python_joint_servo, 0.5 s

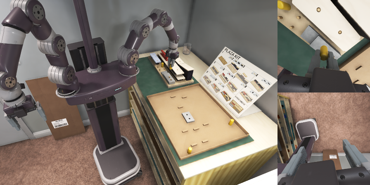R joints 44 -3 9 127 0 47 -44, 247 -369 351, 0 0 -100, 0 -100 0, 94. L joints 105 39 28 76 1 37 5, -55 622 157, 1 -1 -100, 94 35 1, 20. Torso joints 944. Base. Camera 879 -171 919, -66 34 -66, 48 88 -2
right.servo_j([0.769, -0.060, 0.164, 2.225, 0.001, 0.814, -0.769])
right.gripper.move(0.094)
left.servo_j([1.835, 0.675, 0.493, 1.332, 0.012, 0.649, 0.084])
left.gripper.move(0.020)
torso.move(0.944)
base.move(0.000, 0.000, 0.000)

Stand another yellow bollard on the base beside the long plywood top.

right.servo_j([0.769, -0.061, 0.164, 2.225, 0.000, 0.814, -0.769])
left.servo_j([2.029, 0.925, 0.357, 1.053, 0.001, 0.809, -0.141])
left.gripper.move(0.000)
